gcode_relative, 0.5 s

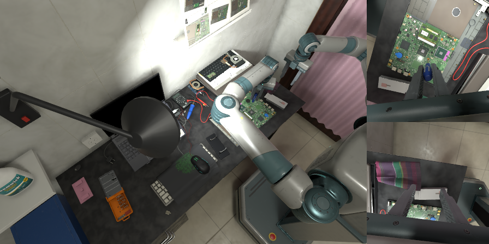R 497 -349 148, 0 0 -100, -100 1 0, 61. L 547 -135 118, 0 0 -100, 84 54 0, 19. Base. Camera 252 577 1131, 39 -27 -88, -65 -76 -5

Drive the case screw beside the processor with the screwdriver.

T2 G91 G1 X-0.2 Y-2.4 Z3.9 A0.0 B-0.2 C41.7 S0.0
